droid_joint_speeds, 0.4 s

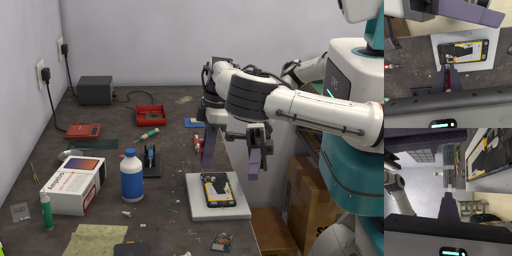R joints 32 65 -75 126 -6 21 -29, 313 -11 86, 16 99 -5, -17 -3 -99, 0. L joints 100 -5 -99 80 94 -83 95, 433 -96 73, 12 2 -99, -18 98 0, 11. Torso joints 275. Base. Camera 432 973 646, 3 -91 -41, -100 -4 1

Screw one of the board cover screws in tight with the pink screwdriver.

[0.00, 0.00, 0.00, 0.00, 0.00, 0.00, 0.00, 1.00, -0.10, 0.22, 0.10, 0.16, -0.04, 0.13, -2.23, 1.00, 0.001, 0.000, 0.000, 0.000]
